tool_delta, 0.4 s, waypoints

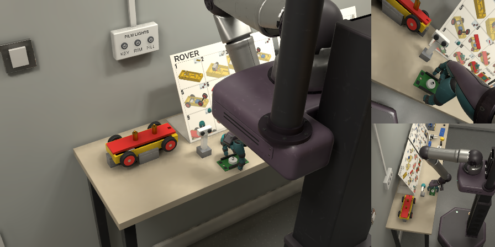R 146 869 1042, 0 100 1, -48 -1 88, 43, tips 15 7 124, 15 86 125, 6 44 74, -10 41 66, -21 39 59. Base. Camera 884, 0 57 82, 100 1 0

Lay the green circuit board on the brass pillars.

R500500501500500500493t500505500i500495500m500500499r500500500l500500500 B500500500
